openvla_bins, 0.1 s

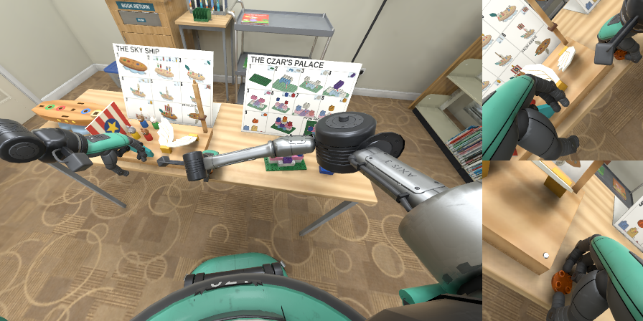R -122 39 625, -2 57 82, 12 -81 57, 19, tips 16 20 106, 18 64 107, 6 43 74, -10 40 66, -21 39 60. L -317 11 472, -1 59 81, -41 73 -54, 44, tips 15 -17 124, 24 -76 126, 6 -76 125, -10 -40 66, -21 -39 59. Base. Camera 530, 2 -58 -81

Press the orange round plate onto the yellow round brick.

128 128 128 128 128 128 44 128 131 127 128 128 128 128 128 127 128 128 127 128 128 127 128 128 128 128 128 128 116 128 128 128 128 128 128 128 128 128 128 128 128 128 128 128 128 128 128
